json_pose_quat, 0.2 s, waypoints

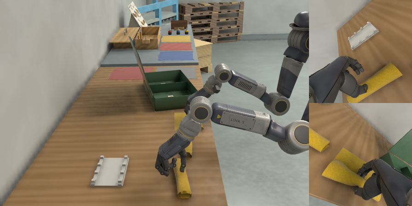R 548 -125 858, 0 0 -100, 100 -8 0, 26, tips 15 24 124, 24 65 126, 6 66 126, -10 40 66, -22 39 60. L 642 355 890, -14 -1 -99, -99 -8 14, 36, tips 15 -21 124, 24 -72 126, 6 -72 125, -10 -40 66, -22 -39 60. Base. Camera 621 1350 1542, 7 -92 -38, -100 -6 -4
{"right": {"position": [0.548, -0.125, 0.858], "rotation": [0.001, 0.736, 0.677, -0.002], "gripper": 0.026, "thumb": [0.015, 0.024, 0.124], "index": [0.024, 0.065, 0.126], "middle": [0.006, 0.066, 0.126], "ring": [-0.010, 0.040, 0.066], "little": [-0.022, 0.039, 0.060]}, "left": {"position": [0.642, 0.355, 0.890], "rotation": [0.052, 0.735, -0.675, -0.047], "gripper": 0.036, "thumb": [0.015, -0.021, 0.124], "index": [0.024, -0.072, 0.126], "middle": [0.006, -0.072, 0.125], "ring": [-0.010, -0.040, 0.066], "little": [-0.022, -0.039, 0.060]}, "base": [0.000, 0.000, 0.000]}

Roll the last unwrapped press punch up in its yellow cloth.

{"right": {"position": [0.548, -0.125, 0.857], "gripper": 0.010, "thumb": [0.015, 0.028, 0.124], "index": [0.024, 0.058, 0.125], "middle": [0.007, 0.061, 0.125], "little": [-0.021, 0.039, 0.059]}, "left": {"index": [0.024, -0.073, 0.126], "little": [-0.021, -0.039, 0.060]}}
